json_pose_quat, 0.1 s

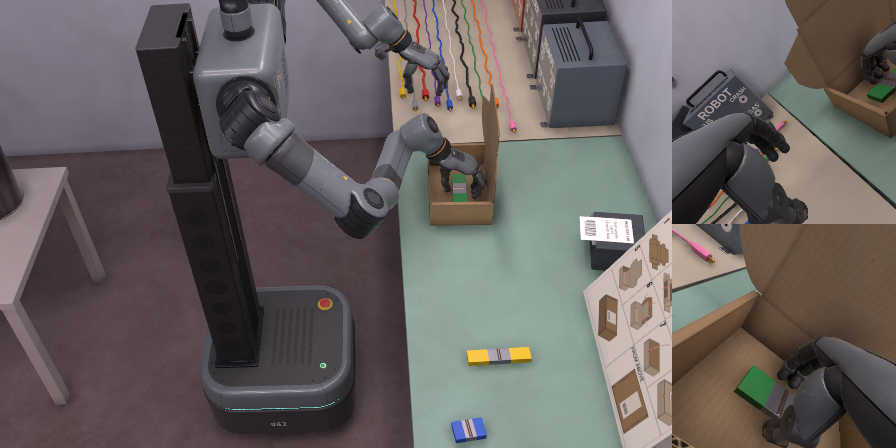R 544 14 819, -1 0 -100, 100 -3 -1, 49, tips 17 14 124, 26 79 125, 6 80 124, -15 79 121. L 469 288 936, 4 -1 -100, -98 17 -4, 61, tips 17 -8 123, 27 -85 125, 6 -86 125, -16 -86 121. Base. Camera 350 -1508 2181, -6 72 -69, 100 2 -7
{"right": {"position": [0.544, 0.014, 0.819], "rotation": [0.004, -0.719, -0.695, 0.002], "gripper": 0.049, "thumb": [0.017, 0.014, 0.124], "index": [0.026, 0.079, 0.125], "middle": [0.006, 0.080, 0.124], "ring": [-0.015, 0.079, 0.121]}, "left": {"position": [0.469, 0.288, 0.936], "rotation": [0.013, -0.644, 0.765, -0.018], "gripper": 0.061, "thumb": [0.017, -0.008, 0.123], "index": [0.027, -0.085, 0.125], "middle": [0.006, -0.086, 0.125], "ring": [-0.016, -0.086, 0.121]}, "base": [0.000, 0.000, 0.000]}

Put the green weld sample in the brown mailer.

{"right": {"position": [0.542, 0.015, 0.840], "rotation": [0.005, -0.719, -0.695, 0.003], "index": [0.027, 0.078, 0.125], "middle": [0.006, 0.079, 0.124], "ring": [-0.016, 0.080, 0.121]}, "left": {"gripper": 0.060, "ring": [-0.017, -0.086, 0.121]}}
